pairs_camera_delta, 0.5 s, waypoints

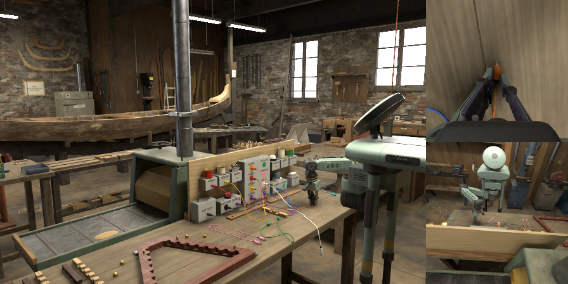R 607 361 1947, 20 94 28, 58 12 -81, 13. Base. Camera 698, -2 -99 -16

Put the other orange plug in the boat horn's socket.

position x=-8 y=-24 z=-11 rotation rx=-0.2 ry=+0.0 rz=-0.3 grip=-6 | base forward=+0 left=+0 turn_left=+0.0
